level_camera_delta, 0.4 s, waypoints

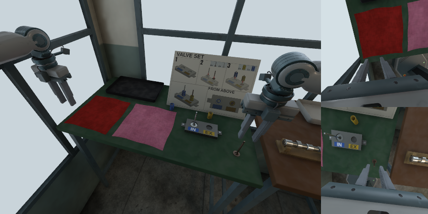R 318 414 318, 0 100 0, 96 0 -30, 36. L -414 390 492, 0 100 0, 95 0 -32, 44. Base. Head -13 41. Camera 533, 0 65 76, 100 0 0

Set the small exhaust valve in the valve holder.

R499562500500499500500 L500500500 B500500500
